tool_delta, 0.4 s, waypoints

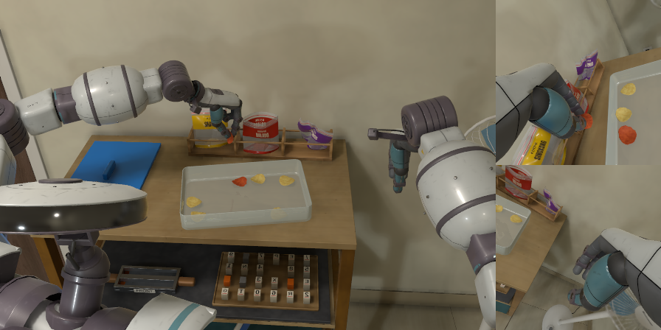R 318 719 945, 0 100 0, 18 0 98, 31, tips 22 32 153, 30 84 155, 6 83 154. L -83 784 1284, 10 99 13, -84 15 -52, 0, tips 22 -48 153, 25 -66 154, 8 -55 82. Camera 947, -2 58 82, 100 4 0

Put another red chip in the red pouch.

R500500500500500500501t500500500i500500500m500500500 L479448480515490451500t502496499i501503499m500500500
